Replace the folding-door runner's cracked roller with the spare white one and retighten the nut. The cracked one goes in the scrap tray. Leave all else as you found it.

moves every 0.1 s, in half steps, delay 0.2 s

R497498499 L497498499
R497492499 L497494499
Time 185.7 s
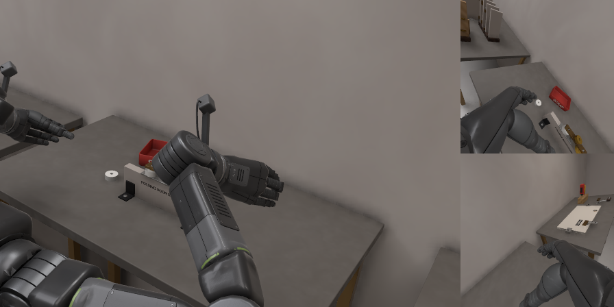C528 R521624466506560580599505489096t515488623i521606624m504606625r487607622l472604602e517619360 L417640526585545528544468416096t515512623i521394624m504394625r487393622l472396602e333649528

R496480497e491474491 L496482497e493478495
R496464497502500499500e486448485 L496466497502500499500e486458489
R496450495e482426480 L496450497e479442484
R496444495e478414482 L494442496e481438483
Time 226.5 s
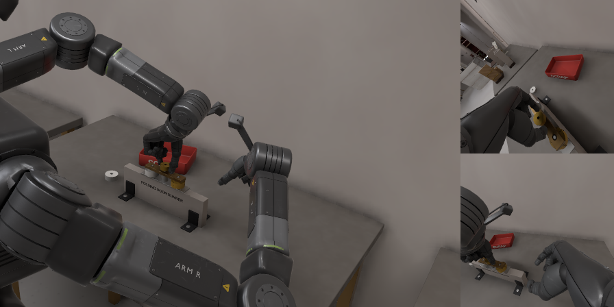C528 R515647504444574536554500584020t515523624i515571626m506544574r490540566l479539560e524637391 L476662537500600500550500413019t515477624i515430626m507457574r490460566l479461560e417583534

L496498497500626500500
L496498497500626500500e402480536
L497498499500626500500
L497498499498624501500t500497500i500503500
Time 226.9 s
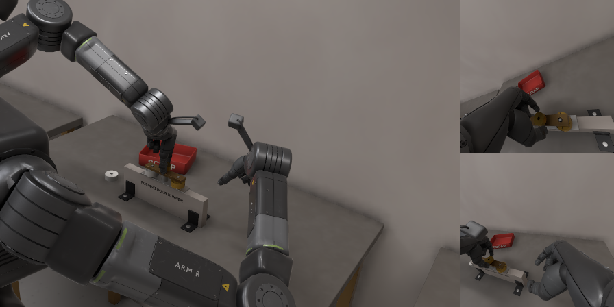C528 R515647504444574536554500584020t515523624i515571626m506544574r490540566l479539560e524637391 L476662537500600500469500405019t515477624i515430626m507457574r490460566l479461560e400579541

L498498501498616501500t500495500i500506500e415522525
L499498503499592498500i500505500
L499498503499526498500t500496499i500505499e468532513
L498498501499458498500t501486496i502515495m500499498r500499498l500500498
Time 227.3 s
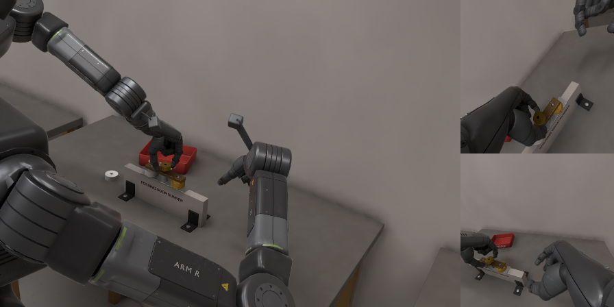C528 R515647504444574536554500584020t515523624i515571626m506544574r490540566l479539560e524637391 L476662537499600500411499455014t515474624i515433626m507457574r490460566l479461560e384580546

L499498498500404500500t502482494i503519493m500500497r500500497
L499498498502382499500t503480493i504521492m500500497l501500497
L499496498502374499500t503476492i504524491m500500497r500500497
L500496500502370499500t504474490i504526489m500500497r500500497l501499497
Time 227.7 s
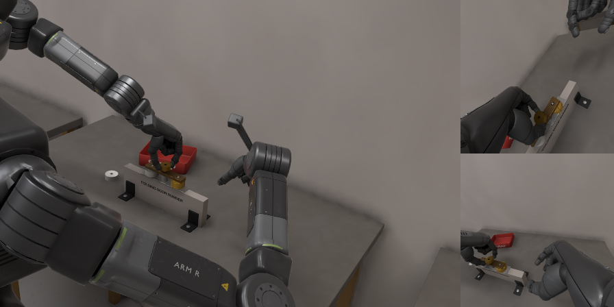C528 R515647504444574536554500584020t515523624i515571626m506544574r490540566l479539560e524637391 L476662537499600500426499433010t514471624i515436625m507457572r490460564l479461558e390584545

L500496500500370500500t505473490i504527489m500500497e613508457
L500496500500370500500t505475490i503524490m500500497r500500497l500500498
L500496500501370502500t506478492i504521492m500500497l500500498
L500496500501370502500t505482495i503516495m500500497r500499497l500500498
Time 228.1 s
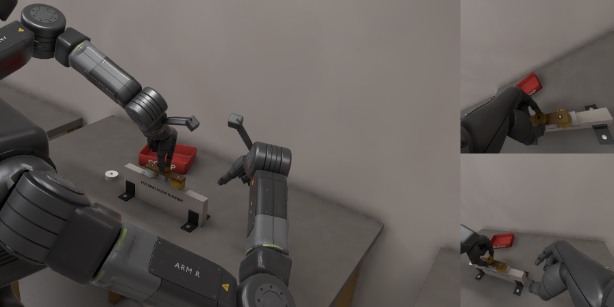C528 R515647504444574536554500584020t515523624i515571626m506544574r490540566l479539560e524637391 L476662537501600499499499400009t513471624i515437625m507457568r490460561l479460555e409586539

L499496498501372502500t505486496i502513496m500500497r500499497l500499498e571528455
L500496500500372500500t504490497i500509497r500500499e562518455
L500496500500380500500t501497499i500504499m500500501r500500501l500500501
L498496501500402500500t499500500i501500500e539518470
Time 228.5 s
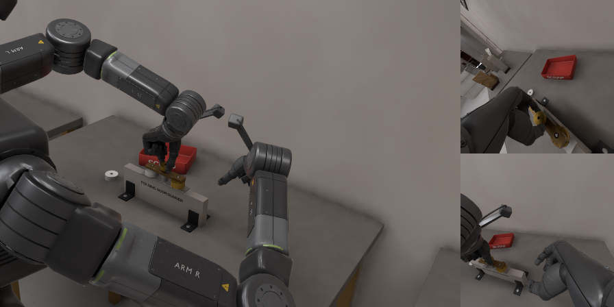C528 R515647504444574536554500584020t515523624i515571626m506544574r490540566l479539560e524636391 L476662537500600500574500432010t513471624i516436625m507456564r490459558l478459552e423591531

L497496499500470500500t500501500i501500500r500500501e514494487
L497496499499540498500t501502500i501499500
L497496499499596498500t501503500i501499500
L496496500500616500500t500503500i500498500
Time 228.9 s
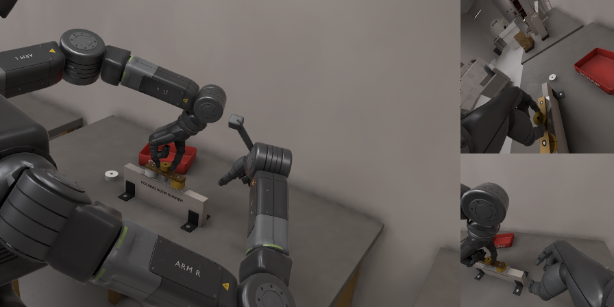C528 R515647504443574536554500584020t515523624i515571626m506544574r490540566l479539560e524637391 L476662537500600500596500471012t512473623i516434625m507456566r490460559l478460554e426591528

L496498502500624500500
L498498501500626500500
L498498501500628500500t501502501m500500504r500500502l501501502
L497498499500626500500i499499500m500500506r500500504l501502503
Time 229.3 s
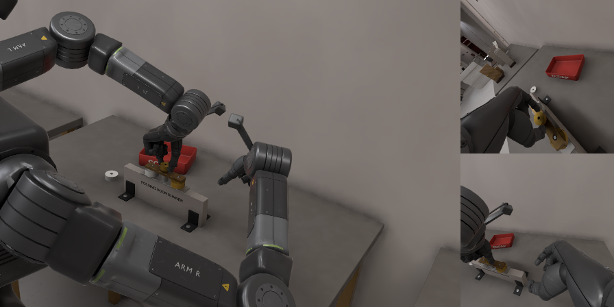C528 R515647504444574536554500584020t515523624i515571626m506544574r490540566l479539560e524637391 L476662537500600500550500413016t513475623i516431625m507456566r490460559l478460554e417583534

L495498498500628500500t502501501m499500506
L495498498500626500500i499499500m499500505r500500504l500501502
L497498499500628500500m500500502r500500502l500500502
L498500501500624500500t501496500i500502500m500500502r500500503l500499503
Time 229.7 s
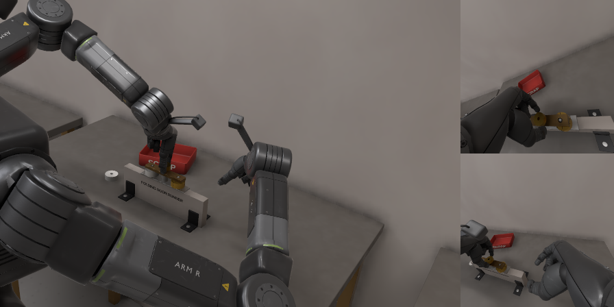C528 R515647504443574536554500584020t515523624i515571626m506544574r490540566l479539560e524637391 L476662537500600500469500405018t514477624i515430625m506457572r490460563l479461557e400578541

L498498501500614500500t500494500i500505500e416514523
L498498501499592498500t500495500e439518516
L500498500499526498500t500495499i500505499e468530513
L500498500499458498500t501485496i502515496m500500498r500500498l500500498
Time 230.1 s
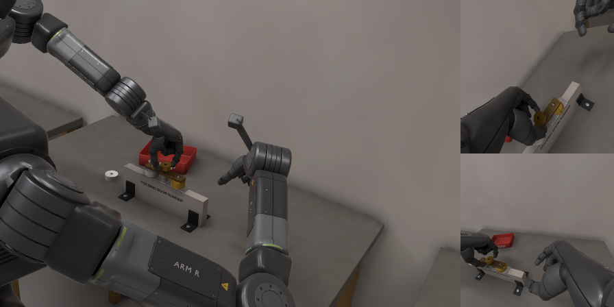C528 R515647504444574536554500584020t515523624i515571626m506544574r490540566l479539560e524637391 L476662537499600501411500455013t515473625i515432626m506457574r490460566l479461559e384580546

L499498498500404500500t502477492i503522492m500500497r500500497
L500496500500382500500t503479493i503521493m500500497l501500497
L500496500500374500500m500500497r500500497
L500496500502370499500t503482494i503518494m500500497r500500497l501499498
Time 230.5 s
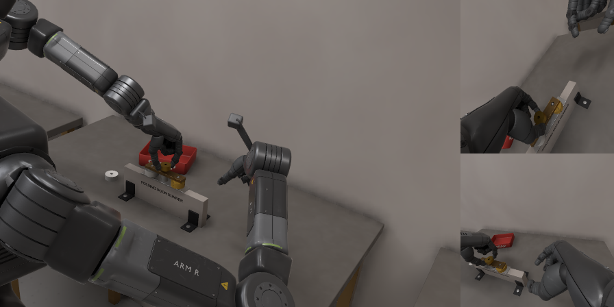C528 R515647504444574536554500584020t515523624i515571626m506544574r490540566l479539560e524637391 L476662537500600500426500433009t514470624i515435625m506457572r490460564l479461558e390584546

L500496500502372499500t502484495i502515495m500500497l500500498e609510459
L500496500503370501500t502486496i502512496m500500497r500500497l500500498e602506453
L498496501500372500500t503488497i502510497m500500497l500500498
L498496501500372500500t503489497i501509498m500500497r500500497l500499498
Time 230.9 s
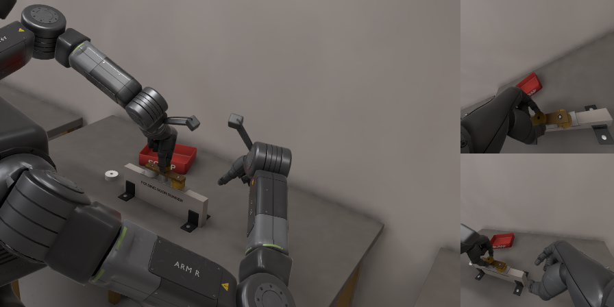C528 R515647504444574536554500584020t515523624i515571626m506544574r490540566l479539560e524637391 L476662537501600500500500400010t514471624i515436625m506457568r491460561l479460555e409586539

L498496501500372500500i501509498m500500497l500499498e567534459
L498496501498374501500t503491498i501507498e562522457
L498496501498384501500t501497499i501503499m500500501r500500501l500501500e550514461
L498496501500406500500t500501500i501500500l500501501e540508468
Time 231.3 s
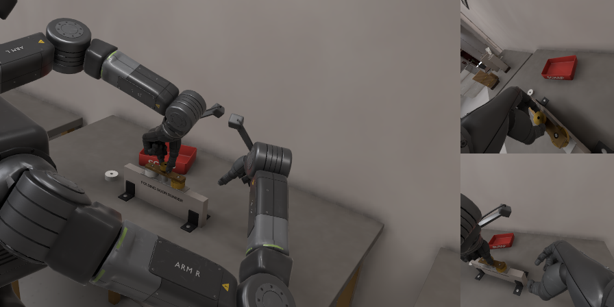C528 R515647504444574536554500584020t515523624i515571626m506544574r490540566l479539560e524637391 L476662537500600500574500433010t514471624i515435625m507457564r491460558l479459553e423592531

L498496501500470500500t500501500i500499500
L497496499500540500500t500502500i500499500
L497498499499594498500t501502500i500498500
L497498499500616500500t500503500i500497500
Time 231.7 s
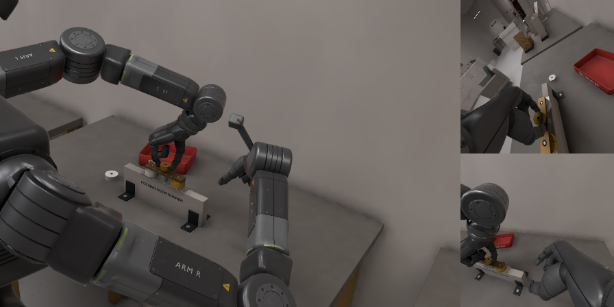C528 R515647504444574536554500584020t515523624i515571626m506544574r490540566l479539560e524637391 L476662537500600500596500471013t513473624i516433625m507457566r491460559l478460553e426591528

L496498502500624500500i500498500
L496498500500626500500t501503500m500500503r500500502l500500502
L496498500498626501500t501502500m500500506r500500503l500500504
L497498499498626501500i499499500m500500506r500501503
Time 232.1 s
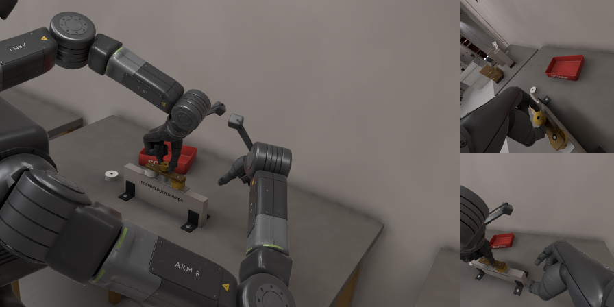C528 R515647504444574536554500584020t515523624i515571626m506544574r490540566l479539560e524637391 L476662537500600501550500413017t513476624i516431625m507457566r491460559l478460553e417583534

L497498499500626500500t501500500m500500505r500500502l501501504
L497498499500626500500r500500502
L497498499500628500500l500500502
L497498499500626500500t500498500i500503500m500499501r499499503l500500501
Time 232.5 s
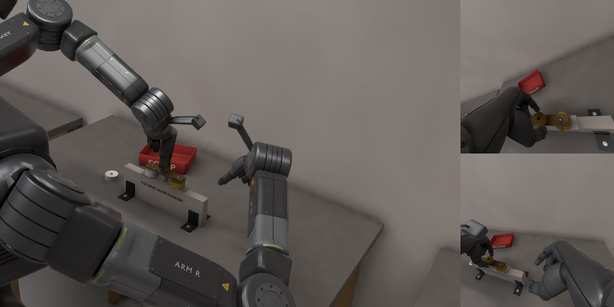C528 R515647504444574536554500584020t515523624i515571626m506544574r490540566l479539560e524637391 L476662537500600500469500405019t515477624i515430625m507457573r491461563l479461558e400579541

L498498501499614498500t500496500i500505500e414516524
L498498501499598498500t500496500i500505500
L499498503499560498500t500496500r500500501
L499496503499528498500i501505499
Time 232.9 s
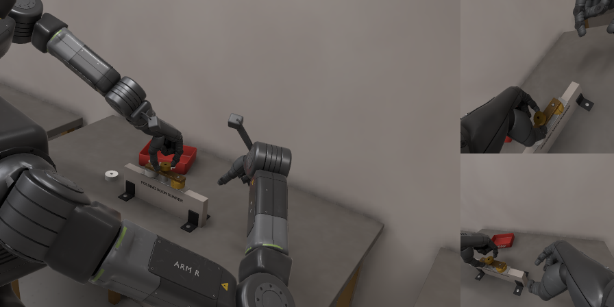C528 R515647504444574536554500584020t515523624i515571626m506544574r490540566l479539560e524637391 L476662537499600501411500455015t515474624i515432625m507456574r490460566l479461560e384580546

Lt501487496i502515495m500500498r500500498l500499498
Lt502476491i504525490m500500497r500500497l501500497
L499498498t502475491i504526490m500500497l501500497
Lt503475491i505526490m500500497r500500497l501499497
